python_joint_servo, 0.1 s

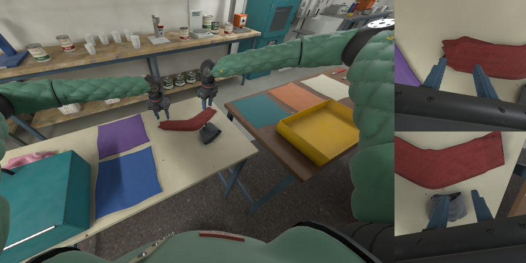R joints 102 36 -114 103 -84 72 24, 767 -118 126, -1 0 -100, 65 -76 0, 40. L joints 87 42 -100 104 86 -75 55, 758 143 68, 0 -7 -100, -13 -99 7, 49. Torso joints 681. Base. Head -5 48. Camera 137 -7 620, 66 -6 -75, -9 -100 0
right.servo_j([1.781, 0.621, -1.990, 1.797, -1.465, 1.249, 0.420])
right.gripper.move(0.040)
left.servo_j([1.517, 0.729, -1.753, 1.814, 1.507, -1.306, 0.957])
left.gripper.move(0.049)
torso.move(0.681)
base.move(0.000, 0.000, 0.000)
head.move(-0.086, 0.838)

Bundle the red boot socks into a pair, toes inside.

right.servo_j([1.752, 0.620, -1.975, 1.716, -1.441, 1.247, 0.313])
right.gripper.move(0.043)
